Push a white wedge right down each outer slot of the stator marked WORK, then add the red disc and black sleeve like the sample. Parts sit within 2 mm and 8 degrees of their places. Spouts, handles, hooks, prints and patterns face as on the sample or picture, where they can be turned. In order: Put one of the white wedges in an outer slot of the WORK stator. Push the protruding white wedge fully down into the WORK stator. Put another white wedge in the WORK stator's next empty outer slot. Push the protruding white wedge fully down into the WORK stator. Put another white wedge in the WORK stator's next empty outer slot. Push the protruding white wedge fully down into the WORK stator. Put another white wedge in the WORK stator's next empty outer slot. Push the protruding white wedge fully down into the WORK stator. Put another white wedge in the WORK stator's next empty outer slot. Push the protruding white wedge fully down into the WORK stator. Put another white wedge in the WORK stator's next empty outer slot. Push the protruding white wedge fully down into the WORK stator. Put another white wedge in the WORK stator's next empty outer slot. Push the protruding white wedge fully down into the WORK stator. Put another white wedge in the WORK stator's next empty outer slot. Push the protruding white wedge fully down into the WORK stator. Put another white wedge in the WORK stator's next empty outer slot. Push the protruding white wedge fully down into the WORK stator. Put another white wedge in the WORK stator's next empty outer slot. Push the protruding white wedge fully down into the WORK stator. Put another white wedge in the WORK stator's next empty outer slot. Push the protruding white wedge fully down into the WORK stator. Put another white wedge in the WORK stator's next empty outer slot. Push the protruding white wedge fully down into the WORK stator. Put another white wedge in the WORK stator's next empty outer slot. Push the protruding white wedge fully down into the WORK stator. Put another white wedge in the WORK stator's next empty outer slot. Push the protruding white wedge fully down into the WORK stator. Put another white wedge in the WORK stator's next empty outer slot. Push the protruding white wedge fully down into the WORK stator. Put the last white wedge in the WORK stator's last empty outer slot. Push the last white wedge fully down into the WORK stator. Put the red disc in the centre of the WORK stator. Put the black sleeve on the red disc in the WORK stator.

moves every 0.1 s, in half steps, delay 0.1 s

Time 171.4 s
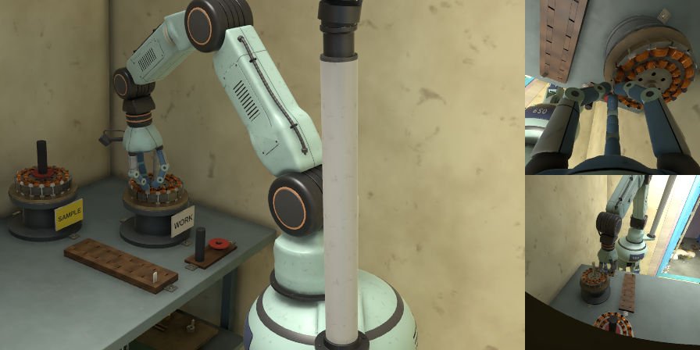C521 R442659633515599500549492587010t500488647i509506645m486508646e483552578

R486482493502466490500i505502501
R484488494502464490500
R486496493502464490500
R488500492502464490500
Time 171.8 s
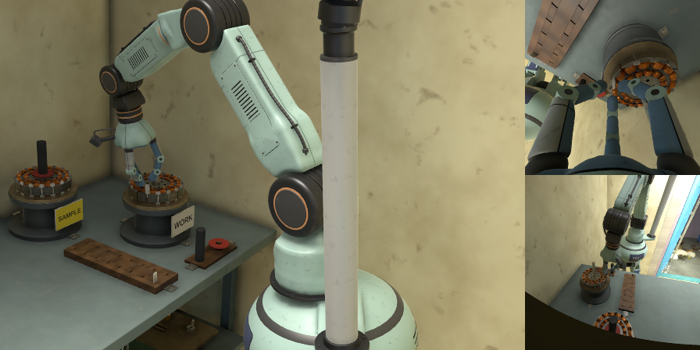C521 R440655631521598507523488597019t500482646i515509646m485509646e482552575

R490504493501470493500
R494506496501474493500
R499508498
R500510500500496500500
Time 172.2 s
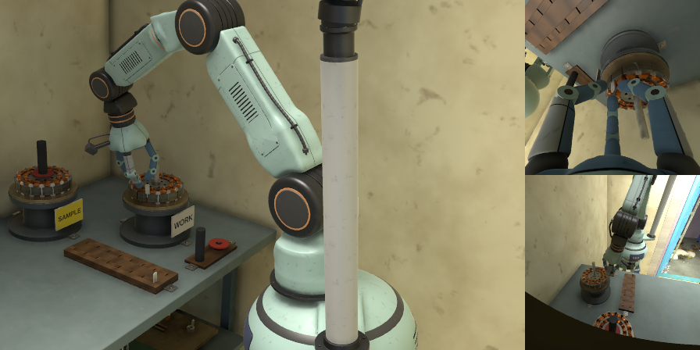C521 R438656630524596513501486599019t500482646i515509646m485509646e480553574

R500514500
R500516500500500500500
R500518500
R500522500m500500501
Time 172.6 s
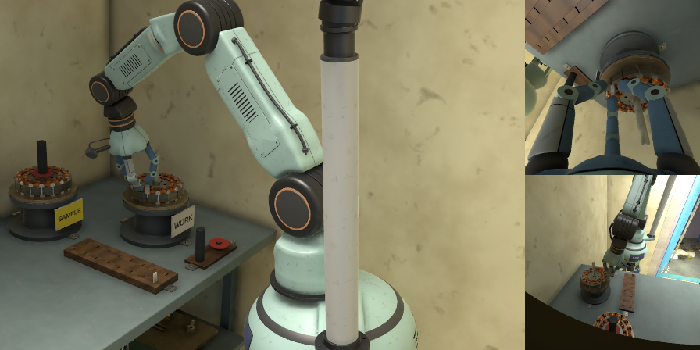C521 R438658631524596513501486599019t500482646i515509646m485509645e479553574

R500526500
R500530500m499500502
R500530500
R500528500m500500502
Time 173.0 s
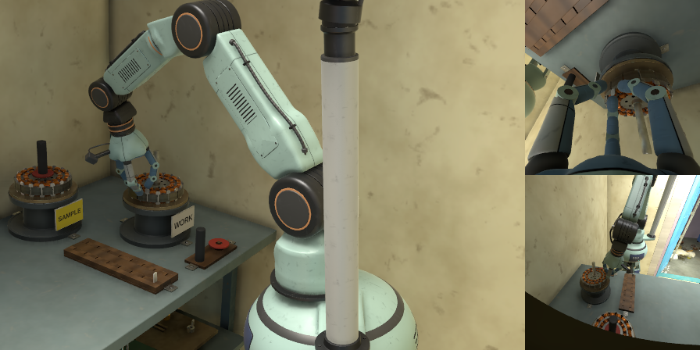C521 R438662631525596514500486599020t500482646i515509646m484509646e478555575

R500526500m500500502
R500528500
R500528500m501499503
hold
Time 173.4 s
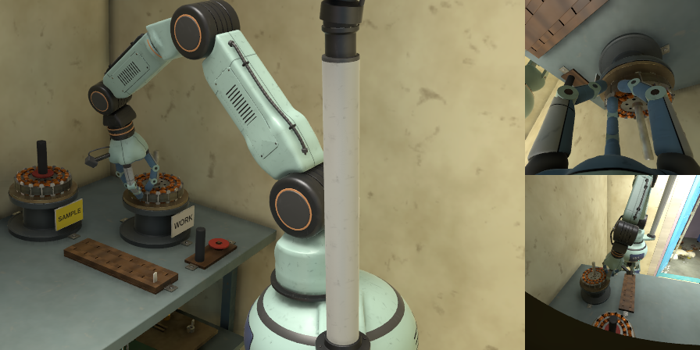C521 R438663630525596515500485599021t500482647i515509646m483510645e477555575

R501528502
Rm502498504
R500524500
R500506500495496504500
R501486497494492507500m502499503
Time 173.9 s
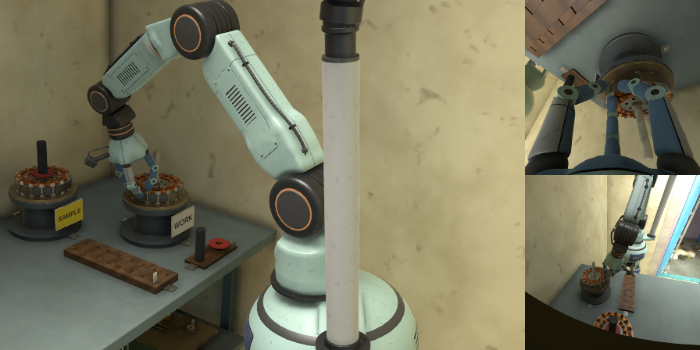C521 R438663630525596515500485599020t500482647i515509646m484509647e477555575

R504472489493490508500
R510466478494488507500m501500499
R517482452494486507500m500500498
R526504428495484509500
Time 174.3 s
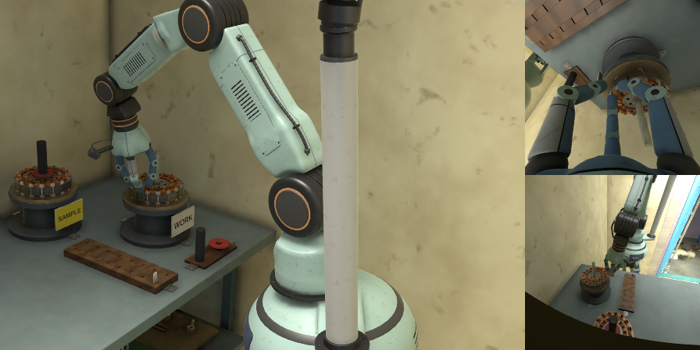C521 R439657627519597513492488599019t500482646i515509646m486508649e481551572

R532524417493480510500
R535536413491478509500
R534544412490480507500
R535548413490480507500
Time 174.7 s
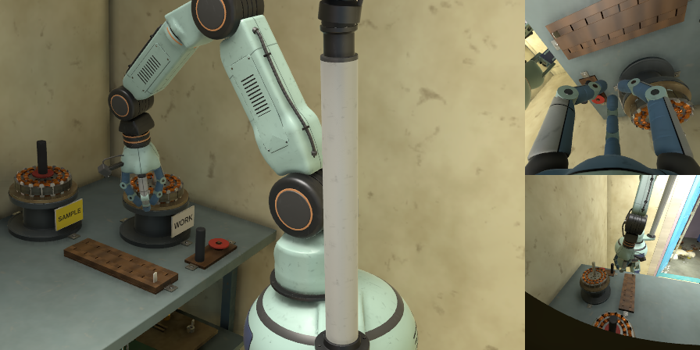C521 R447665606510599510476493597019t500482647i515509646m485508647e489542562

R533550414491478509500
R534552416491478509500
R532554421490478507500
R527558430491480504500
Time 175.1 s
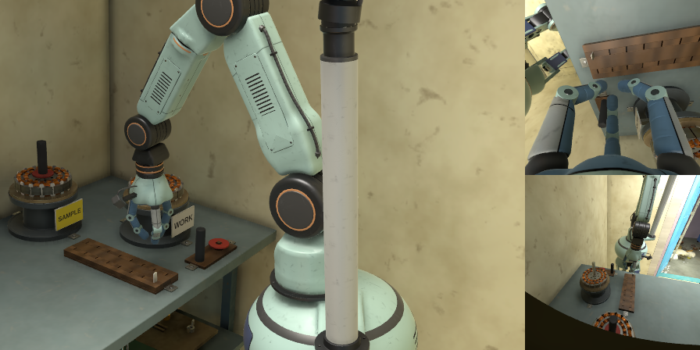C521 R453674590504600506463496593019t500482647i515509646m485508647e490540558

R518564454491482504500m500500499
R510564478494486505500
R504552494495492503500
R500534500
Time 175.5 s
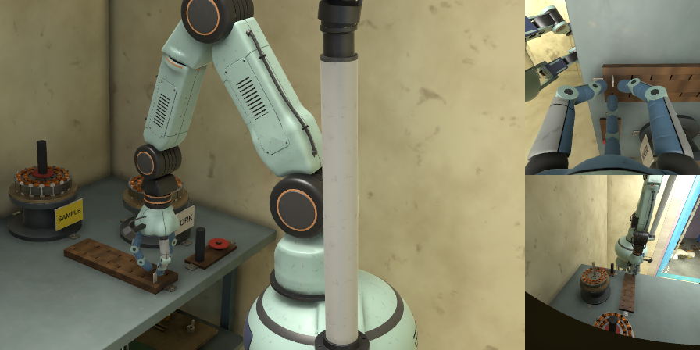C521 R456689581500600500451500587019t500482647i515509646m485508646e482546561

R500518500
hold
hold
hold
Rt500505501i495497500m504498500
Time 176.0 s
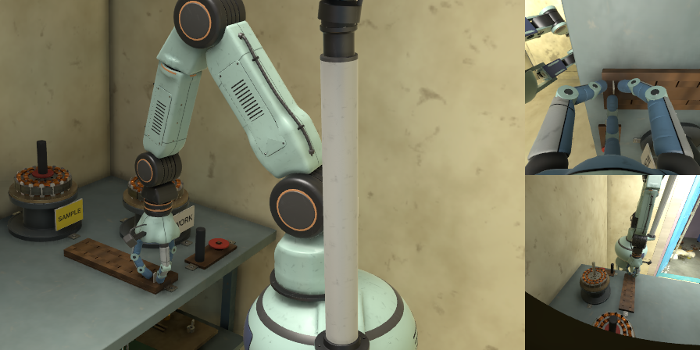C521 R456691581500600500451500587019t500482647i515509646m485508646e480548563

hold
Rt500506500i495497499m504498500
Rt500508498i494496498
Ri493496497
